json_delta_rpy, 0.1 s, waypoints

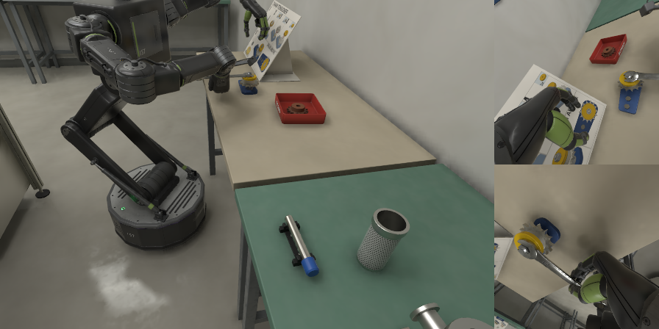R 356 65 917, -56 82 -12, 11 -7 -99, 1, tips 16 38 124, 25 54 126, 7 54 125, -10 43 55, -22 42 51. L 412 313 1025, 0 -1 -100, -98 18 0, 50, tips 15 -14 124, 24 -79 125, 7 -80 125, -10 -40 66, -21 -39 59. Base. Camera 793 -919 1325, -23 75 -61, 94 33 4

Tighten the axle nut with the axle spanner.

{"right": {"position": {"x": -16.2, "y": 31.4, "z": 0.0}, "rotation": {"roll": 0.0, "pitch": -0.1, "yaw": -15.8}, "grip": 0.00, "thumb": {"thumb_x": 3.0, "thumb_y": 25.0, "thumb_z": -10.0}, "index": {"index_x": -4.6, "index_y": -15.1, "index_z": -6.0}, "middle": {"middle_x": -1.0, "middle_y": -10.0, "middle_z": -5.0}, "ring": {"ring_x": -0.5, "ring_y": -0.5, "ring_z": 0.4}, "little": {"little_x": 0.7, "little_y": -0.4, "little_z": 1.2}}, "left": {"position": {"x": -0.8, "y": -0.5, "z": 0.6}, "rotation": {"roll": 0.2, "pitch": 0.1, "yaw": -0.4}, "thumb": {"thumb_x": 0.1, "thumb_y": 0.7, "thumb_z": 0.0}, "index": {"index_x": 0.0, "index_y": -0.1, "index_z": 0.0}, "middle": {"middle_x": 0.0, "middle_y": -0.1, "middle_z": 0.0}, "ring": {"ring_x": 0.0, "ring_y": 0.0, "ring_z": 0.2}, "little": {"little_x": 0.1, "little_y": 0.2, "little_z": -0.1}}, "base": {"forward": -0.6, "left": 0.5, "turn_left": 0.0}}
